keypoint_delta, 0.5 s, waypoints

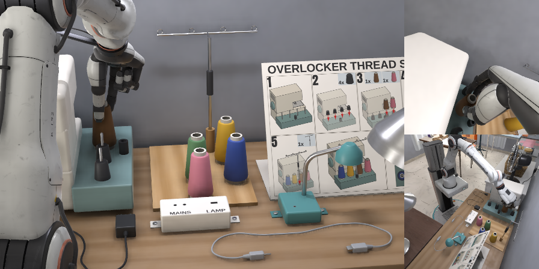R -232 589 1396, -16 99 1, 7 0 100, 32, tips 21 39 177, 34 92 178, 9 94 178, -14 61 79, -31 60 72. Base. Camera 746, -1 43 90, 100 1 0

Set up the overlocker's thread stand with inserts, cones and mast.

R500500500498500486501500514t500493500i500509500m500507500r500500503l500499502 B500500500
